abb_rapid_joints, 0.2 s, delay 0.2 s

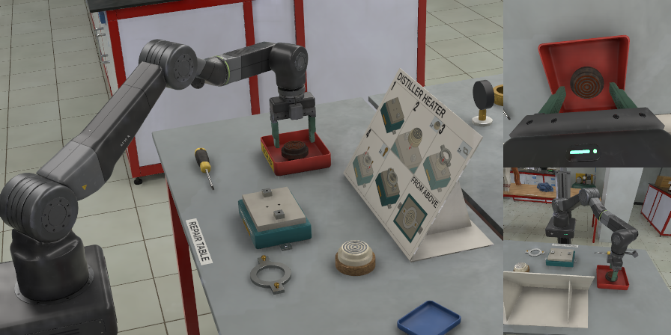R joints -36 73 23 0 83 128, 710 385 56, 0 0 -100, 100 -4 0, 84. Torso joints 421. Base. Camera 162 -1527 1007, 19 87 -46, 96 -25 -7
MoveAbsJ [-35.6,73.2,23.4,0.0,83.1,128.0], vmax, fine, tool0;
g_MoveTo 84.1;
Set_torso [420.9];
Set_base [0.0,0.0,0.0];

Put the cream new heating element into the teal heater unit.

MoveAbsJ [-32.3,64.9,31.2,0.0,83.7,124.1], vmax, fine, tool0;
g_MoveTo 92.1;
Set_base [0.0,0.1,0.0];
